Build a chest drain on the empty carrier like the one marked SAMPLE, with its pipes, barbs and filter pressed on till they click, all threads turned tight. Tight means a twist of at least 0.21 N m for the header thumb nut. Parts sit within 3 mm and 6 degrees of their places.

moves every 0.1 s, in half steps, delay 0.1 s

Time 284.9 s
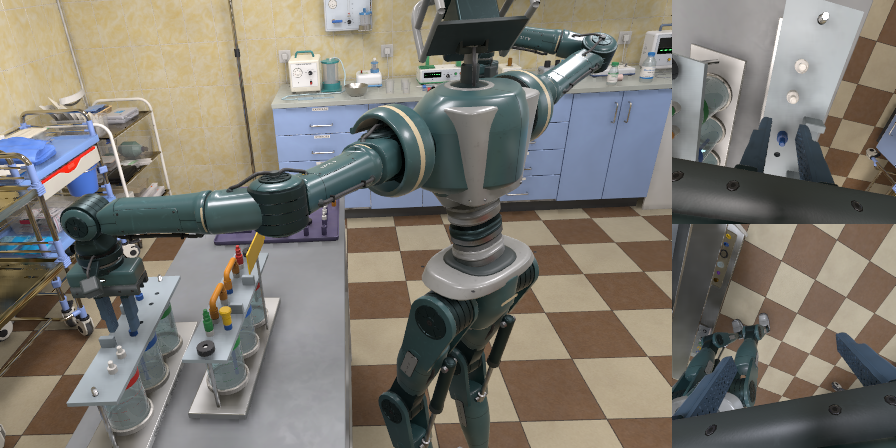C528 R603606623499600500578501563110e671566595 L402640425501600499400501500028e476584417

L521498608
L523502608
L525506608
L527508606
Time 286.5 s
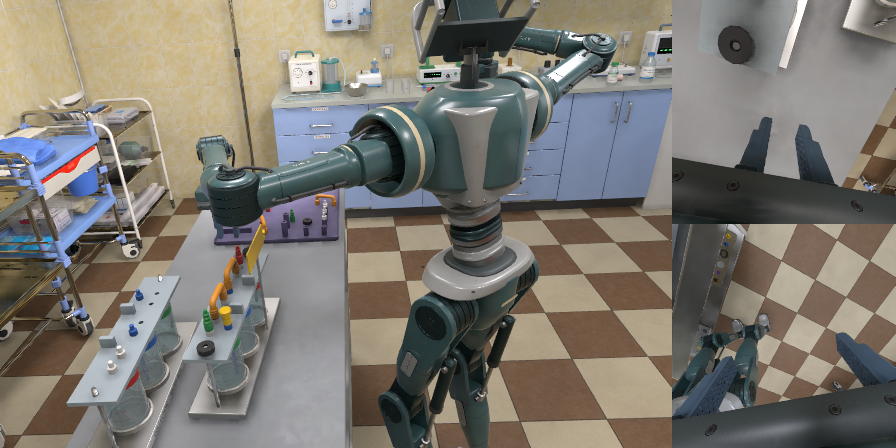C528 R603606623499600500578501563110e671566595 L431649516501600499400501500028e452592445

L549514596500500500500e466512576
L551514594e471514582
L553516594
L555516592
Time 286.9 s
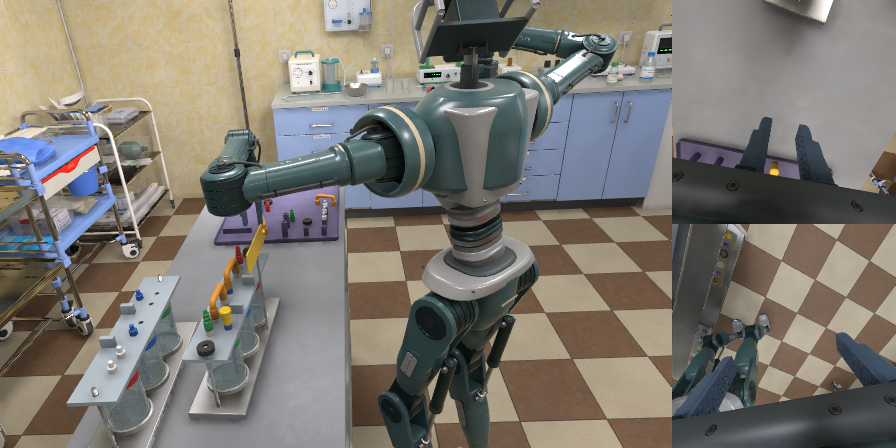C528 R603606623499600500578501563110e671566595 L441651534501600499400501500028e446594458

L557516592
L557516590
L559518590
L561520588500500502500
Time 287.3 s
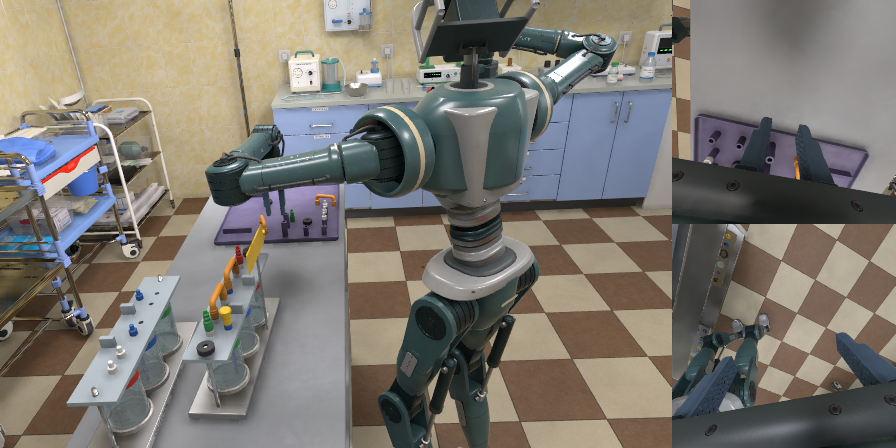C528 R603606623499600500578501563110e671566595 L453655555501600499400501500028e443598479

L563522586
L563522586
L563524584e527510592
L565528584
